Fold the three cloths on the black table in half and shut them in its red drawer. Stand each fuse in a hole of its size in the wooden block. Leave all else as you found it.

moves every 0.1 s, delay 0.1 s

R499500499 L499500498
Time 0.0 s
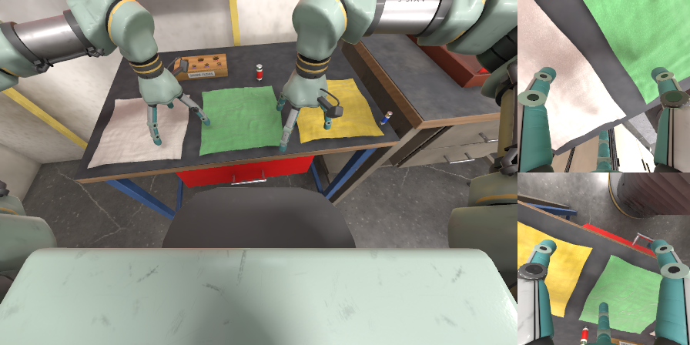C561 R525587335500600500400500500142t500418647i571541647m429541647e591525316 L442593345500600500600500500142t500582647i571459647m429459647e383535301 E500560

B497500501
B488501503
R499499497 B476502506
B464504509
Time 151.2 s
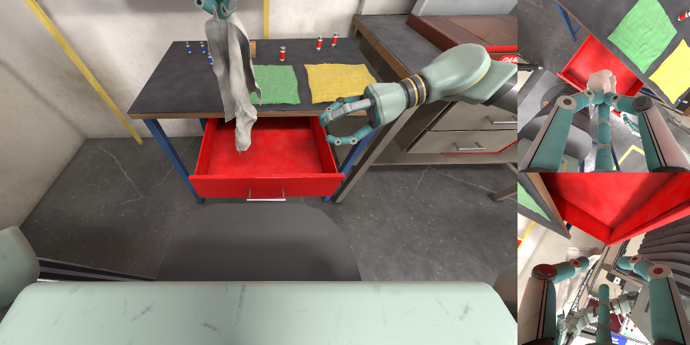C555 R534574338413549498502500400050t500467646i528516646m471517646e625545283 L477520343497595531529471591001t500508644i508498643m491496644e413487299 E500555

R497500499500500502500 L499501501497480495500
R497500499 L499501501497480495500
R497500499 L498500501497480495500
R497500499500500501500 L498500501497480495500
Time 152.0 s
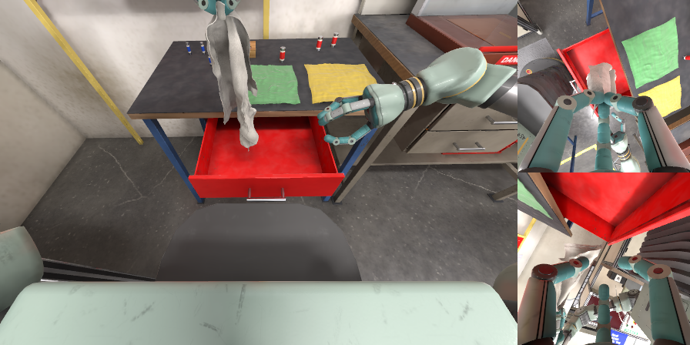C555 R533574338411546498502500400050t500467646i528516646m471517646e625546283 L477520345496597523483477596001t500508644i508498643m492495644e416488300 E500555

R496500499500500501500 L498501501497480495500
R496500499500500501500 L498500501497480495500
R496500499500500502500 L498500501497479495500
L498501501497479495500
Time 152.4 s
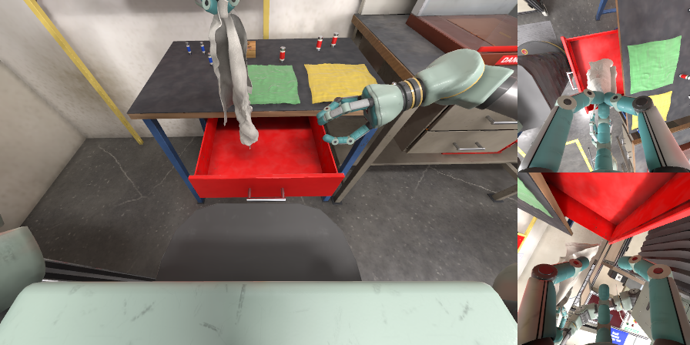C555 R532574338411545498502500400050t500467646i528516646m471517646e624546283 L477520345497598519461481590001t500508644i508498643m492495644e417488301 E500555

R497500499 L497501501498480495500
R496500499500500501500 L497501501498480495500
R496500499500500501500 L497501501498480495500
R496500499500501502500 L498501501497479496500
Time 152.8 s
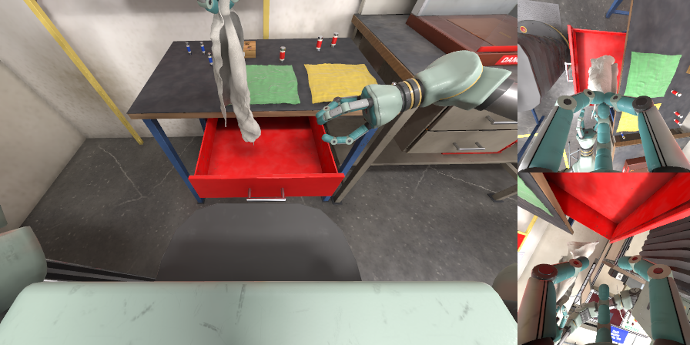C555 R532573338410543498502500400050t500467646i528516646m471517646e624547284 L477520346498599516441486579001t500508644i508498643m492495644e418489302 E500555

R496500499 L498501501497480497500
R496500499500502502500 L499501501498479498500
R495500499500502502500 L498501501498479498500
R494500498500502502500 L498501501498479498500
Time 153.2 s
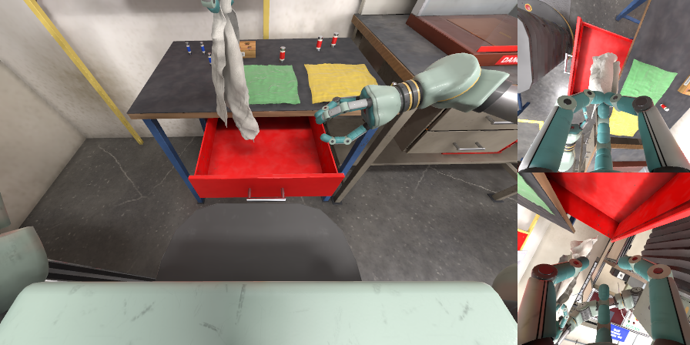C555 R531573338409541499501500400050t500467646i528516646m471517646e624547283 L477520346498599513426490566001t500508644i508498643m492495644e419490303 E500555

R494500499500502502500 L498501501498479498500e523502506
R494500499500502502500 L498501500498480498500
R494500499500503502500 L498501501498479499500
R493500499 L498501501498479499500
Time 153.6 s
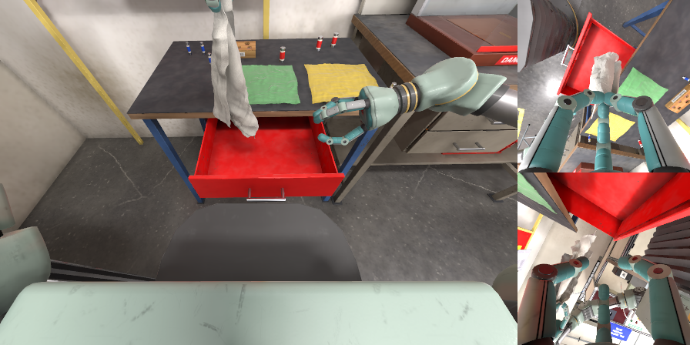C555 R529573338408539501498500400050t500467646i528516646m471517646e625548283 L476520347498600510411494545001t500508644i508498643m492495644e420490304 E500555

R493499498500503502500 L498502501498479499500
R493499499 L498502501499479498500
R492499499501502502500 L498502501499480498500
R492500499501502502500 L498501501498480498500
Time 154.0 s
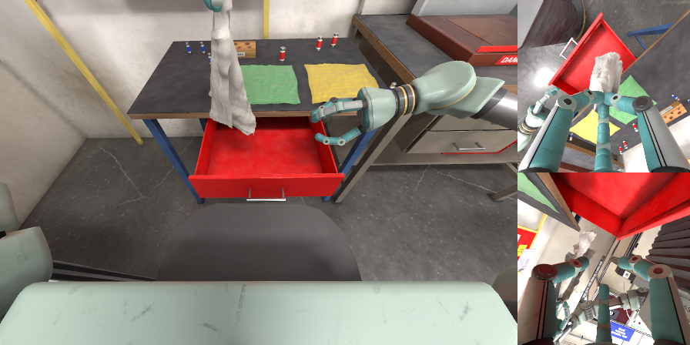C555 R528573339407537504496500400050t500467646i528516646m471517646e625548283 L476520348497600507403496523001t500508644i508498643m492495644e422491304 E500555

R491500499500503502500 L498501501498479499500
R492500499500503502500 L498501501498479499500
R492499499 L498501501498479499500
R491499499500502502500 L497501501498479498500
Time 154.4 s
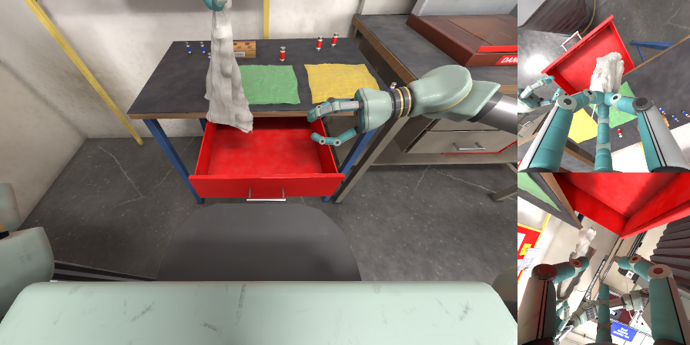C555 R526572339406535507493500400050t500467646i528516646m471517646e625549283 L476520349497600504400497500001t500508644i508498643m492495644e424491305 E500555

R490499499500502502500 L497502501498479498500
R490499499500502502500 L497502501498479498500
R491499499500502501500 L498502500498481499500
R492500499500502501500 L498501500499482499500
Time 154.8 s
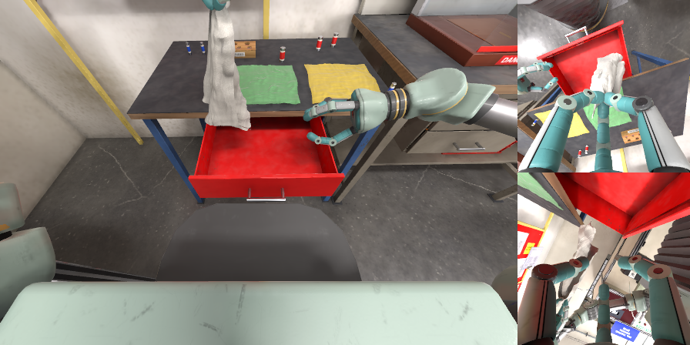C555 R523572339406533509491500400050t500467646i528516646m471517646e625549283 L476520350499600502403499477001t500508644i508498643m492495644e424492306 E500555

R493500499500502501500 L498501500499485499500
R493500499 L498501500499489499500i486505492
L498502499499493499500
hold
